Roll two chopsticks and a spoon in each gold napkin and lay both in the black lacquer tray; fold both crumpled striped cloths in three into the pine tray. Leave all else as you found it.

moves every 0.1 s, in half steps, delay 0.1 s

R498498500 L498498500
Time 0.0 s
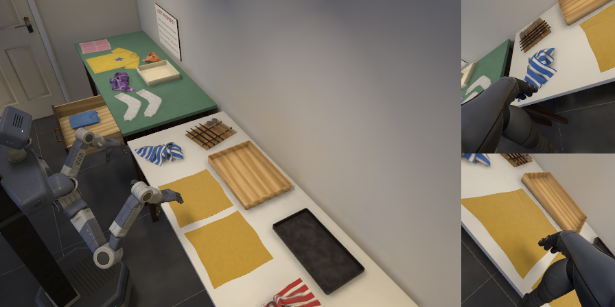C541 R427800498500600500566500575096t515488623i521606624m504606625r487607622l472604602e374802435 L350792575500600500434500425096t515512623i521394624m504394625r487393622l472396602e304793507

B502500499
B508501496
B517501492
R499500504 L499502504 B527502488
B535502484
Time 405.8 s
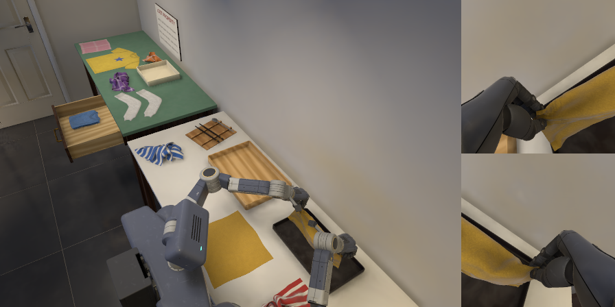C541 R613794436512599507586486550000t513540625i522551626m503550626r488547621l472549609e570782350 L581794491512599507414514450000t513464624i523452625m504453625r488453622l472415609e479760503

R524504512502500498500 L524506512502500498500
R530506515503500496500 L528506515503500496500
R533508518 L531506518503500496500
R533508518503500496500 L533508520503500496500
R533508518503500496500 L533508518503500496500e523502486
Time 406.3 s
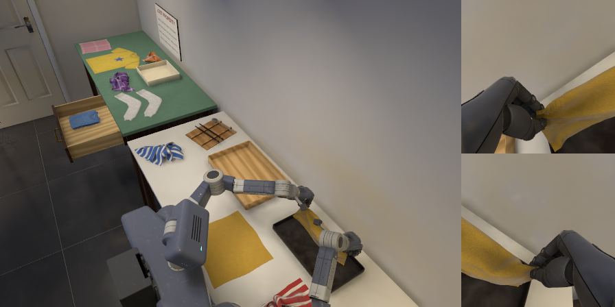C541 R620796440514599508585484550000t513540625i522551626m503550626r488547621l472549609e570782353 L588796495514599508415516450000t513464624i523452625m504453625r488453622l472415609e483762501

R533510518503500496500 L533510518503500496500
R533510518 L533510518503500496500
R530512515501500496500 L530512517501500496500
R526512513501500496500 L526510515501500496500
R520512512503500496500 L520510512503500496500
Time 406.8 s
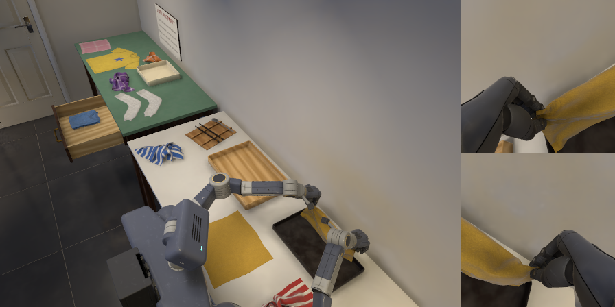C541 R630799445516598510585481549000t513540625i522551626m503550626r488547621l472549609e569781359 L598800501516598510415519451000t513464624i523452625m504453625r488453622l472415609e489764497

R515510509 L513510506
R508512503 L508510503
R500512500 L502512500
R496514497e500502498 L496512497
R492514497 L491514494
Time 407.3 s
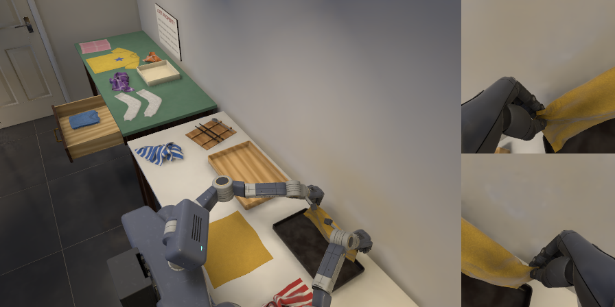C541 R634803447518598511585479549000t513540625i522551626m503550626r488547621l472549609e568781361 L602803503518598511415521451000t513464624i523452625m504453625r488453622l472415609e492766494

R489514494 L489514496
R487516492 L489516494
R487516492 L487516492
R487516492 L485516491e493504505
R487516492 L485516493
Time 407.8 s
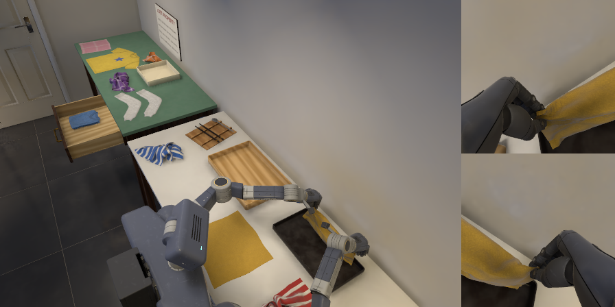C541 R632808446518598511584479549000t513540625i522551626m503550626r488547621l472549609e568784358 L600808502518598511415521451000t513464624i523452625m504453625r488453622l472415609e490769496

R485516491 L485516491
R483516491 L484516489
R482514489 L482516489
R482516489 L481516491
R480516488 L480516488
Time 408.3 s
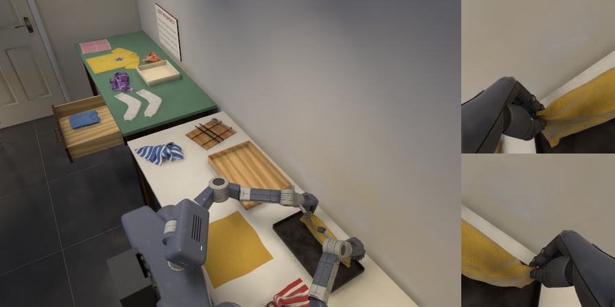C541 R628813444518598511585479549000t513540625i522551626m503550626r488547621l472549609e567789355 L596813500518598511415521451000t513464624i523452625m504453625r488453622l472415609e486771498

R480518486 L478516488
R478516488 L478516488
R478514488 L480514486
R480512486 L480514486e489502506
R480514488e498510487 L480512488e487504504
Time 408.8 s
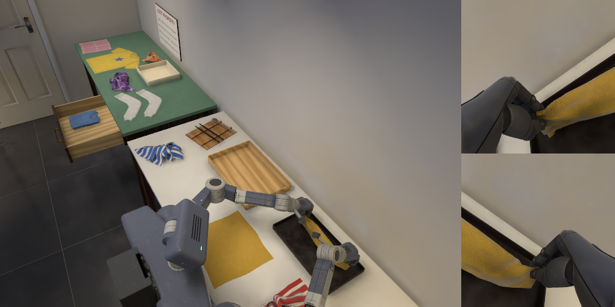C541 R623817441518598511584479549000t513540625i522551626m503550626r488547621l472549609e565794351 L591817497518598511415521451000t513464624i523452625m504453625r488453622l472415609e482774500

R480512488 L480510488e489508504
R482510489 L480512488
R480512488498500502500 L480512488500500502500
R480512486 L480510488
R480510486500500502500 L480510488498500502500
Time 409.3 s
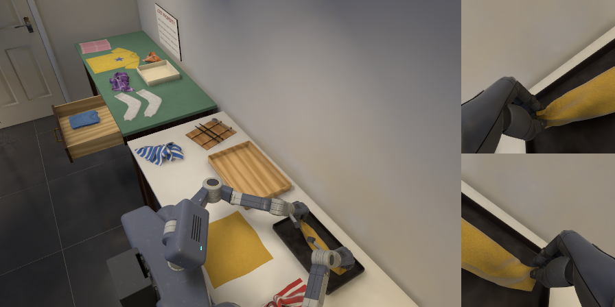C541 R618821438518598510585480549000t513540625i522551626m503550626r488547621l472549609e564797347 L586821494517598511415520451000t513464624i523452625m504453625r488453622l472415609e479776501

R480510488500500502500 L480510488
R479508490 L480510488500500502500
R482508489498500502500 L482508489500500502500
R484508489 L484508489
R487506492500500502500 L487506492500500502500
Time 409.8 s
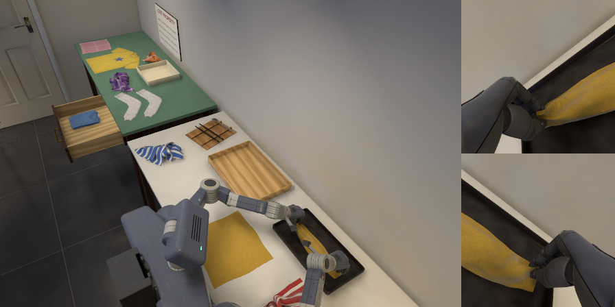C541 R613824435516598509585481549000t513540625i522551626m503550626r488547621l472549609e562801344 L581824491516598510415519450000t513464624i523452625m504453625r488453622l472415609e476778502

R491504494500500502500 L491504494
R492502497 L492502497e500494502
hold
hold
hold
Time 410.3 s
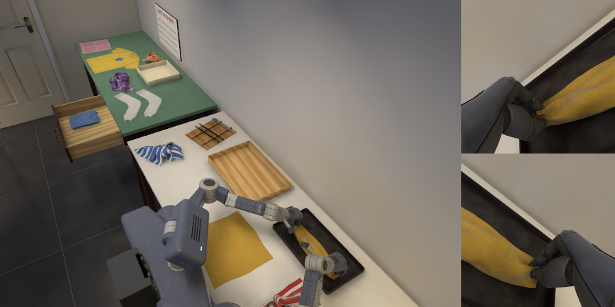C541 R611826434515598509585483550000t513540625i522551626m503550626r488547621l472549609e561802343 L579826490515598509415518450000t513464624i523452625m504453625r488453622l472415609e475778503

hold
L498498498
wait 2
R498502500500500502500 L498500500498500502500
R498504500497500504500 L500502500497500504500
R500506502497500506500 L502506498495500505500
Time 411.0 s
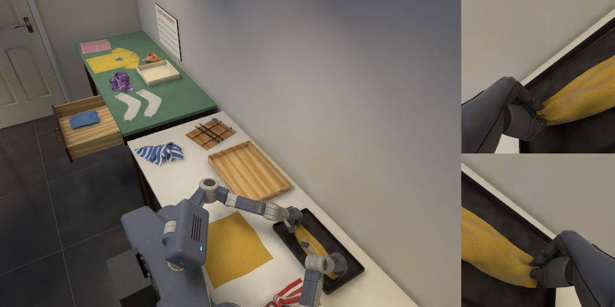C541 R611826434514599508585484550000t513540625i522551626m503550626r488547621l472549609e561802343 L579826490514599508415516450000t513464624i523452625m504453625r488453622l472415609e475778503

R500508502495500507500 L502508498494500509500
R500506502494500509500 L502508500494500511500
R502504502494500511500 L502504500494500509500
R504502503494500511500 L504500503494500509500
R506500503494500509500 L506498503494500509500
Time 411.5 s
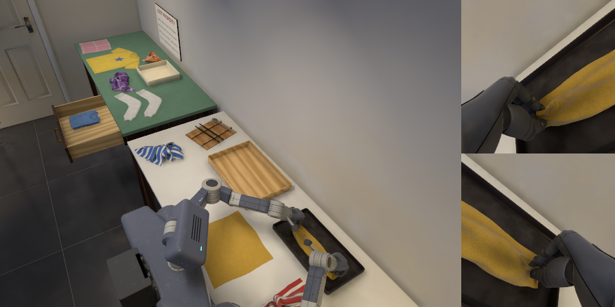C541 R611828435505600503586494550000t513540625i522551626m503550626r488547621l472549609e563800346 L579828489506600503414507450000t513464624i523452625m504453625r488453622l472415609e478777502

R510498504494500509500 L507498505494500511500
R509498506492500511500e512472524 L509498506494500513500
R513498508492500513500 L513498506494500513500
R515496509494500513500 L515498507494500511500
R513496508494500511500 L515498509494500511500
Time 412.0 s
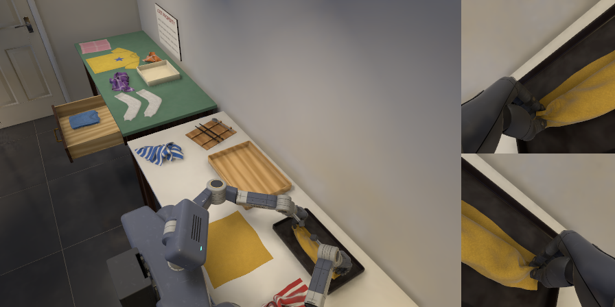C541 R614828436495600497586506550000t513540625i522551626m503550626r488547621l472549609e565794352 L582828491494600497414494449000t513464624i523452625m504453625r488453622l472415609e484775499

R513498508494500511500 L513498508492500511500
R513498506494500509500 L513498508494500509500
R513498506494500509500 L513498508495500507500
R513498508495500507500 L513498506495500507500
R513498508497500508500 L511498508497500508500
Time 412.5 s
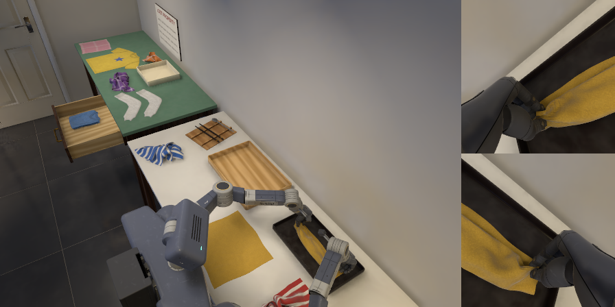C541 R618828439484598491585518550000t513540625i522551626m503550626r488547621l472549609e567788360 L586828493485598491415483450000t513465624i523452625m504453625r488453622l472415609e491773494

R513500506497500508500 L513498508497500508500
R513500506495500507500 L513500506497500508500
R511500508495500505500 L513502506497500508500
R509500508497500504500 L509502506497500506500
R508500503499500504500 L505500505497500504500
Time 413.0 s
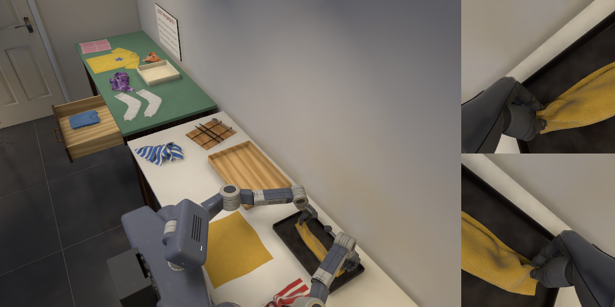C541 R621828441478597487584526549000t513540625i522551626m503550626r488547621l472549609e566782369 L590828496478597487417474451000t513465624i523452625m504453625r488453622l472415609e499771487

R504498501 L502498502
R500498500 L500498500
R498498500498500500500 L498498500500500500500
hold
hold
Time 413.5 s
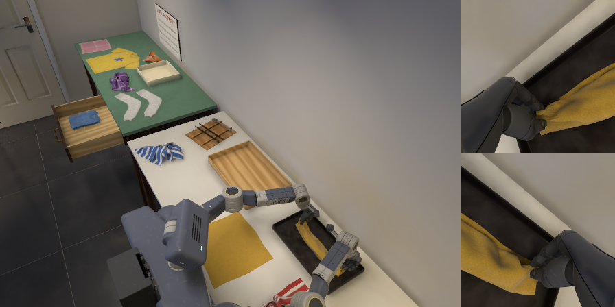C541 R623828441476596486583528548000t513540625i522551626m503550626r488547621l472549609e565779373 L591828496476596486417473452000t513465624i523452625m504453625r488453622l472415609e502771484

hold
hold
R496500497 L496498497
hold
R496498497
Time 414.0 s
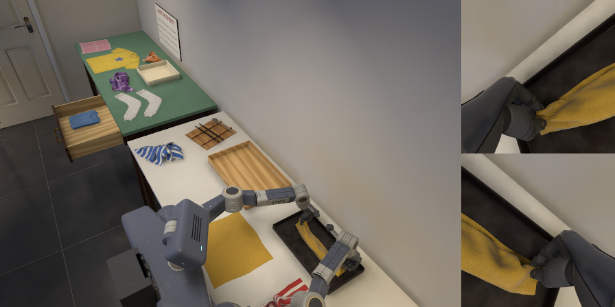C541 R622828441476596486583528548000t513540625i522551626m503550626r488547621l472549609e565779373 L591828496476596486417473452000t513465624i523452625m504453625r488453622l472415609e502771484

hold
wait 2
R498500498 L498498500
R500500498 L500500500
R502500500502500498500 L502500502500500498500
R504500503503500496500 L504500503503500496500
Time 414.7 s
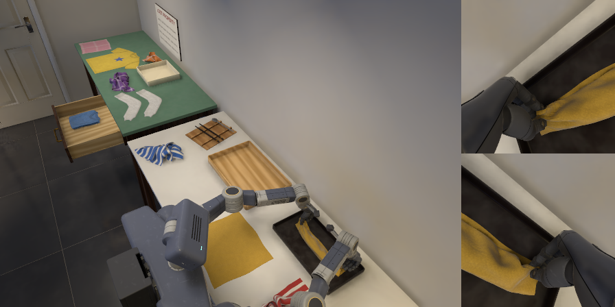C541 R623829441476596486583528548000t513540625i522551626m503550626r488547621l472549609e565779373 L591828496476596486417473452000t513465624i523452625m504453625r488453622l472415609e502771484

R506502503503500496500 L505502505503500496500
R508502503503500496500 L506504503503500496500
R508502503503500496500 L505504505503500496500
R507502505503500494500 L505504505503500496500
R506502503 L505502505503500494500
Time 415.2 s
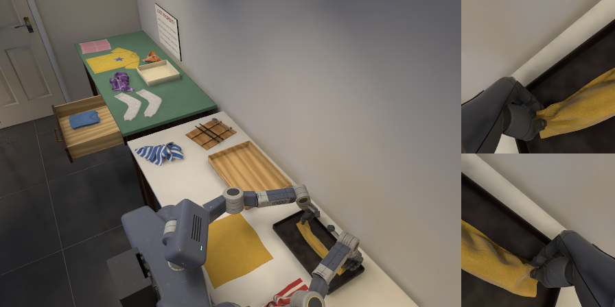C541 R625829443479597488584524549000t513540625i522551626m503550626r488547621l472549609e565779374 L593829498479597488416476451000t513465624i523452625m504453625r488453622l472415609e503771483

R504504503501500496500 L506502503
R504500503 L502502502
R502500500502500498500 L502502500500500498500
hold
hold
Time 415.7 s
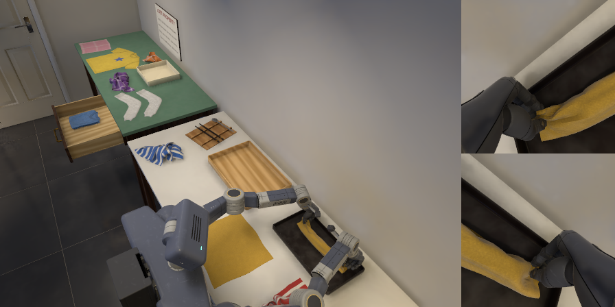C541 R627830444482598489584521549000t513540625i522551626m503550626r488547621l472549609e564779375 L595830499482598489416479451000t513465624i523452625m504453625r488453622l472415609e504772482

hold
hold
hold
hold
R498500500
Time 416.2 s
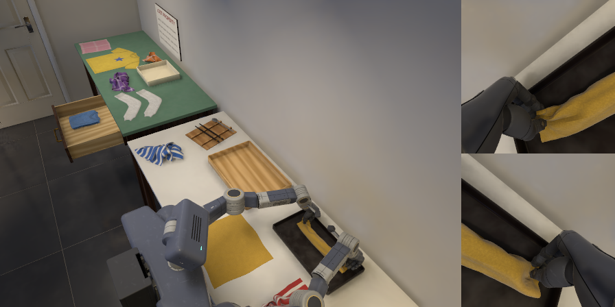C541 R627830444482598490584521549000t513540625i522551626m503550626r488547621l472549609e565779375 L595830499482598489416479451000t513465624i523452625m504453625r488453622l472415609e504772481

R500500500500500498500 L498500500502500498500
R502498500501500496500 L502500502503500496500
R504500501503500496500 L504502503503500494500
R504500503503500496500 L504502503
R504500503503500496500 L502502502503500496500
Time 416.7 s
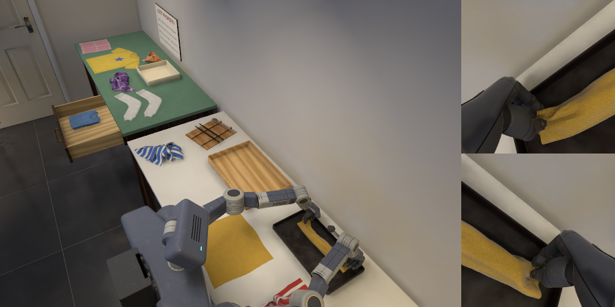C541 R628830444484598491585518550000t513540625i522551626m503550626r488547621l472549609e564779375 L596830500484598491415482450000t513465624i523452625m504453625r488453622l472415609e503772482

R502500500503500496500 L502502500503500496500
R500502498 L500502500
R500500500500500498500 L500502500500500498500
L498502500
hold
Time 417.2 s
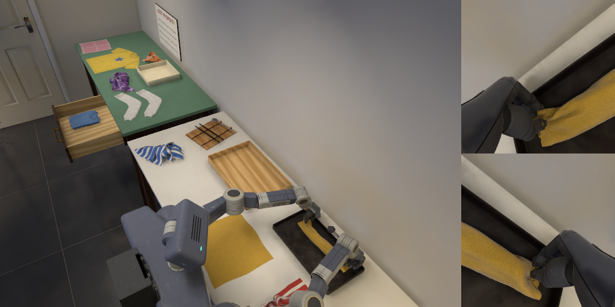C541 R629831445486599492585516550000t513540625i522551626m503550626r488547621l472549609e564780374 L597830500486599492415484450000t513465624i523452625m504453625r488453622l472415609e503772482

hold
hold
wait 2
R496500497t503516493i498490496m502496497r499502500l500502500 Lt503486495i498507497m501503498r499498500l500502500
Rt503505497i499500499m501504499r499509501l499508501 Lt503495498i499497500m500494500r499492500l500507501
Rt502492499i500512501m501513500r500515501l499514501 Lt502505500i499490500m500489499r499483500l499511501
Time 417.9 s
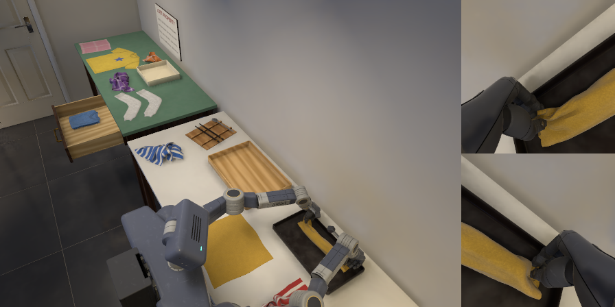C541 R629831445486599492585516550000t513540625i522551626m503550626r488547621l472549609e564780374 L597830500486599492415484450000t513465624i522452625m504453626r488453622l472416609e503772482

Rt503489499i500516501m500516500r500518501l500515500 Lt502508500i500482501m500483500r500486500l500513500
Rt502487500i500515499m500513500r501511499 Lt502509501i499481500m500486500r501492499
Rt500493500i500508498m500506499r500506499l501507499 Lt501508501i499489500r501494500
Ri500503499
Lt501503500i500501499
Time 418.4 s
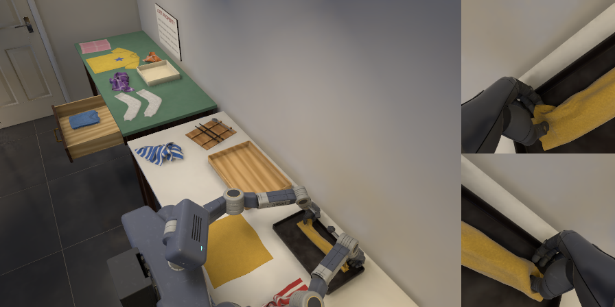C541 R629831445486599492585516550025t515527624i521566625m504567625r488566621l472566609e564780374 L597831500486599492415484450024t515473624i521432626m504435625r488437621l472431610e503773482

Rm500499500 Li500501500
Ri500499500 Lt501500500
Lt500498500r500502500l500503499
Lt500491498i500503499m500501499r500505500l500505499
Lt501485496i500506498m500503499l500505500
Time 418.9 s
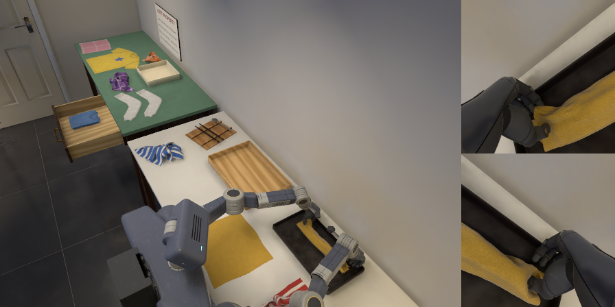C541 R629831445486599492585516550025t515527624i521566625m504566625r487567621l472568609e564780374 L597830500486599492415484450027t515476624i521433626m504434625r488434622l472432609e503773482

Lt501485496i500507498m500504499
Lt501491498i500504499
Lt500501501i500499500m500500501r500501500l500501500
Lt499507502i500497501r500502500l500502500
Lt499507502m500500501
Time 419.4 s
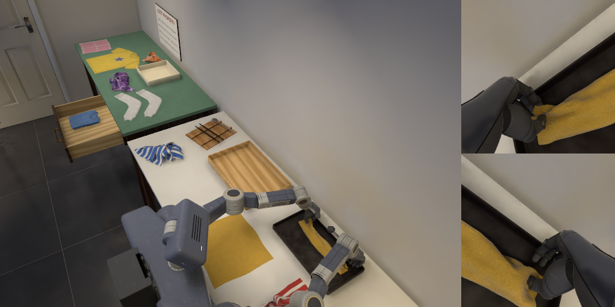C541 R629831445486599492585516550025t515527624i521566625m504566625r487567621l472568609e564780374 L597830500486599492415484450007t516461621i521440624m504437624r488439622l472437609e503773482

hold
Lr500501500
Lt500501501l500501500
Lt500501501
hold
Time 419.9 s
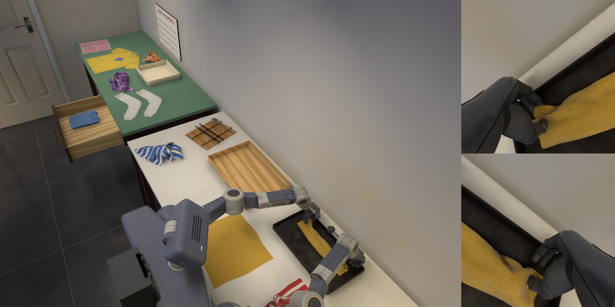C541 R629831445486599492585516550025t515527624i521566625m504566625r487567621l472568609e564780374 L597831500486599492415484450015t515468623i521437625m504437625r488441622l472439609e503773482

Li500500501r500501500
Lt500501500l501501500
R496494497 L496496499
R497490495500500498500 L496492499500500498500m500501500r500501500
R499486496 L494486499l500501500
R499482494503500496500 L494482501503500496500e496488510
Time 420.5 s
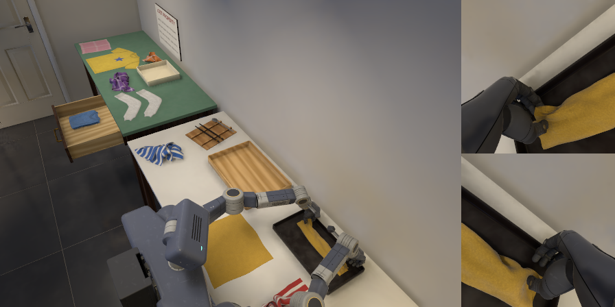C541 R629830445487599492585515550025t515527624i521566625m504566625r487567621l472568609e565780374 L597830500487599492415485450016t515469624i521437625m504438625r488442622l473440609e503772483

R497478493 L493478503t500504500i500497500m500496500r500491500l501493500
R497478491503502496500 L494476501503500496500l501493500
R497474495503500496500 L494474501503500496500i500497500m500496500l500493500
R497476493503500496500 L492476501503500496500l499496500
R495476493503500496500e507492485 L490476500503500494500
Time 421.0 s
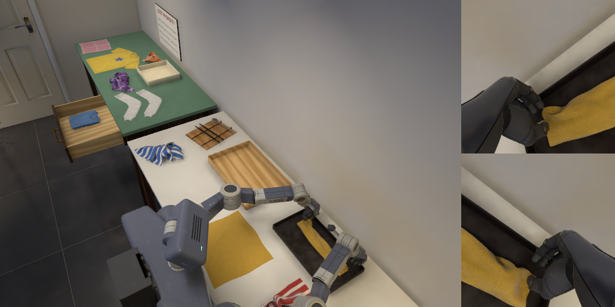C541 R630824444490599495586511550025t515527624i521566625m504566625r487567621l472568609e566781370 L596824501490599495414489450024t515473624i521434625m504434625r488434622l473433609e500770486

R490476490503498494500 L488474500503500494500
R482472485503496494500 L486472498503498494500
R475470480503496494500 L483470495503498494500
R470470477503494494500 L479470494503498494500
R466468476505492495500 L477468494503496494500
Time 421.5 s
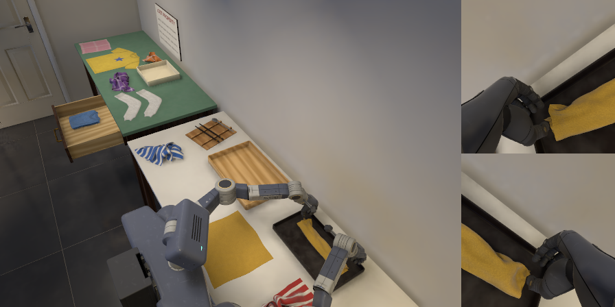C541 R626817440496600497585505552025t515527624i521566625m504566625r487567621l472568609e568782362 L593817501495600497414495449024t515473624i521434626m504434625r488433622l472431609e494768492

R462468475505492495500 L477468492503496492500
R462470473503492494500 L477470492505496493500
R464472476503492494500 L477472494505496495500
R466474476503494494500 L477474494503496494500e484484513
R469478479503494496500 L479478492503498496500
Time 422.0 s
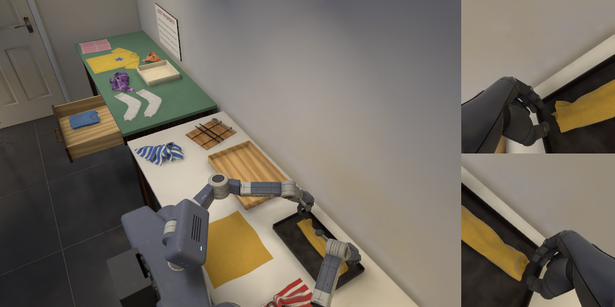C541 R617809434502600501581498559025t515527624i521566625m504566625r487567621l472568609e569786350 L588809500502600502416502445024t515473624i521434626m504433625r488433622l472431609e487765498

R472482483503494496500 L483482493503498496500
R480486488502496498500 L489486496
R487492492502498500500 L492490497500498498500
R493496495
R496498497
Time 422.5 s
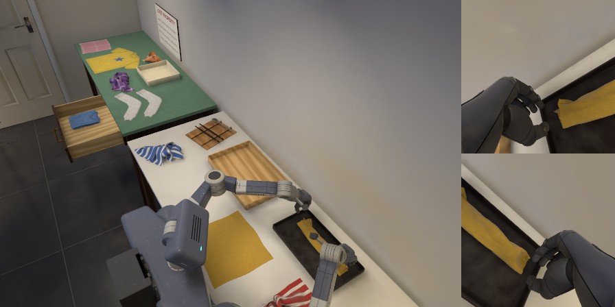C541 R611806431504600503579495561025t515527624i521566625m504566625r487567621l472568609e568788344 L585805499504600503418505444024t515473624i521434626m504433625r488433622l472431609e483763500

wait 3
R498498500
hold
hold
R500498500 B500501500
B500505500
B500511500
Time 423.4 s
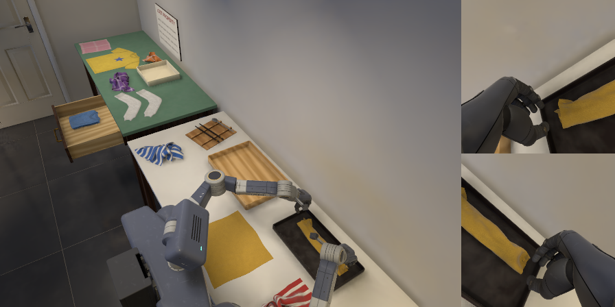C541 R612806431504600503579495561025t515527624i521566625m504566625r487567621l472568609e568788344 L585805499504600503418505444024t515473624i521434626m504433625r488433622l472431609e483763500

B500517500
B500522500
B500527500
R496498501 L496498501 B500532500
B500537500
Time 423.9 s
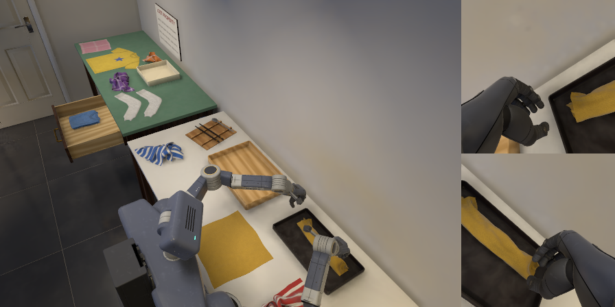C541 R606806441504600503579495561025t515527624i521566625m504566625r487567621l472568609e563788353 L579805509504600503418505444024t515473624i521434626m504433625r488433622l472431609e478763509

B500541500
B500546500
B500550500
B500555500
B500558500
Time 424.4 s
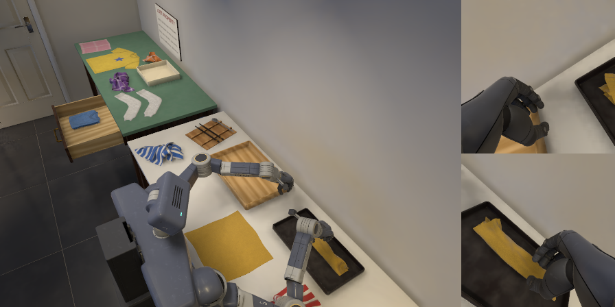C541 R593805462504600503579495561025t515527624i521566625m504566625r487567621l472568609e551788373 L567805530504600503418505444024t515473624i521434626m504433625r488433622l472431609e467762529

B500561500
B500564500
B500567499
B500569499
B500571500
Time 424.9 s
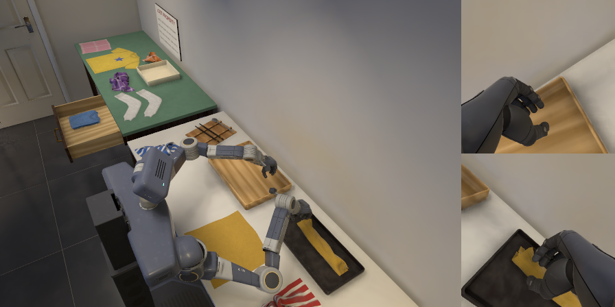C541 R576805491504600503579495561025t515527624i521566625m504566625r487567621l472568609e534788402 L549805560504600503417505444024t515473624i521434626m504433625r488433622l472431609e450762558

B500572500
B500573500
B500574500
B500575500
B500574500
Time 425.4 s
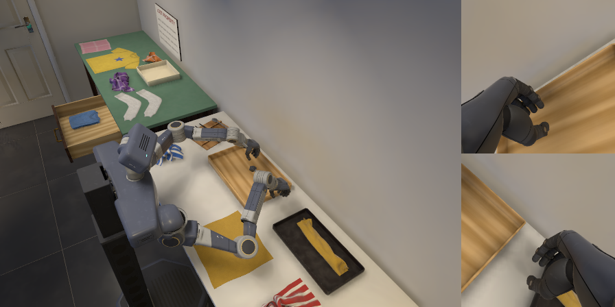C541 R556805526504600503579495561025t515527624i521566625m504566625r487567621l472568609e514788436 L529805594504600503417505444024t515473624i521434626m504433625r488433622l472431609e430762593

B500573500
B500572500
B500571500
B500569500
B500566500
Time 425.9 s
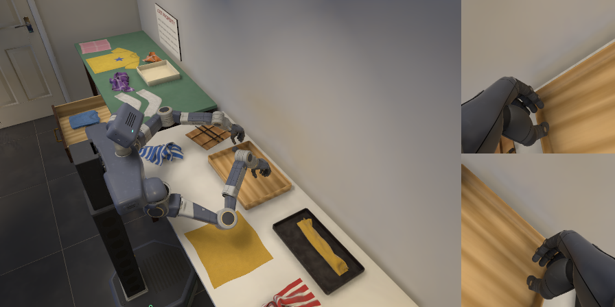C541 R536805560504600503579495561025t515527624i521566625m504566625r487567621l472568609e494788471 L509805629504600503417505444024t515473624i521434626m504433625r488433622l472431609e410763627

B500564500
B501561500
B501557499
B500554499
B500550500
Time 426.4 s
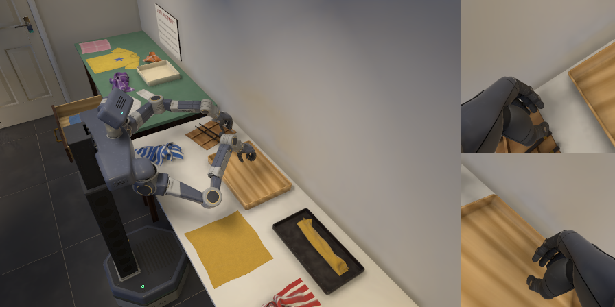C541 R519805589504600503579495561025t515527624i521566625m504566625r487567621l472568609e477788500 L493805658504600503417505444024t515473624i521434626m504433625r488433622l472431609e393762657

B500546500
B500541500
B500536500
B500531500
B500526500
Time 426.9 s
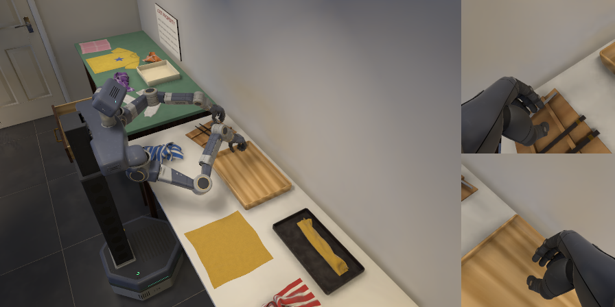C541 R508805609504600503579495561025t515527624i521566625m504566625r487567621l472568609e465788521 L481805678504600503417505444024t515473624i521434626m504433625r488433622l472431609e381763678

B500521500
B500515500
B500510500
hold
hold
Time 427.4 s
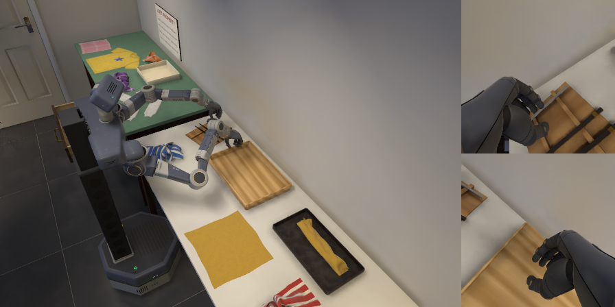C541 R503805617504600503579495561025t515527624i521566625m504566625r487567621l472568609e460788530 L477805685504600503417505444024t515473624i521434626m504433625r488433622l472431609e376763687

hold
hold
hold
hold
Li500499500
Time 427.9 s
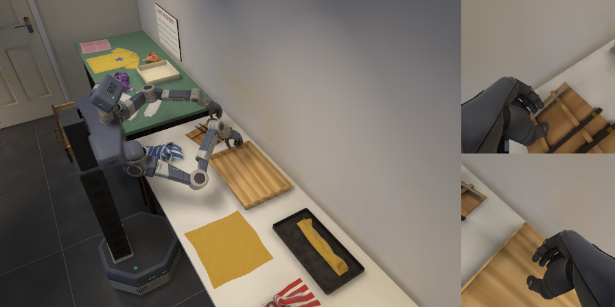C541 R504805617504600503579495561025t515527624i521566625m504566625r487567621l472568609e460788530 L477805685504600503417505444024t515473624i521434626m504433625r488433622l472431609e376763687

Lt500507502i501491502m500496501r500503498
Lt500519503i502477503m501484503r501517488l503510496
Lt500532500i502471500m501475502r502527467l506525483
Lt501527498i502475497m502472500r502523457l507529464
Lt501520497i501483496r501508461l504518459
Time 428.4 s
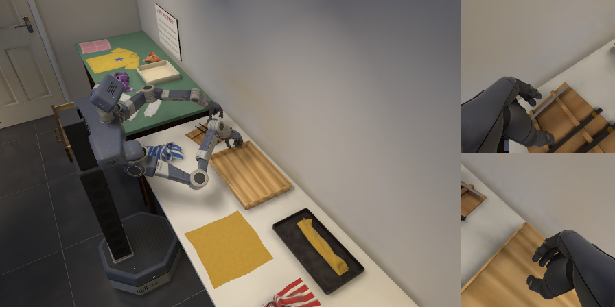C541 R504805617504600503579495561025t515527624i521566625m504566625r487567621l472568609e460788530 L477805685504600503417505444072t515497626i523407628m505414628r489458598l477451598e376762687

Lt500511498m501485498l501504470
Li500496499
Lr500499497
Ll500500498
hold
Ll500500499
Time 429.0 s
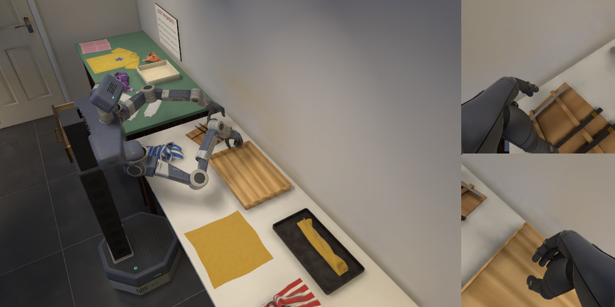C541 R504805617504600503579495561025t515527624i521566625m504566625r487567621l472568609e460788530 L477805685504600503417505444096t515512623i523395624m506394626r490460567l479461560e376762687

Ri500501500
Rt500494501i500508502m500504501r500498499
Rt500482503i501519503m501515503r501485490l502492498
Rt500469501i502531501m501529502r502475473l506475484
Rt500468497i502529497m502533499r502477455l507470465
Ri502519496m502525498r502489458l505482456
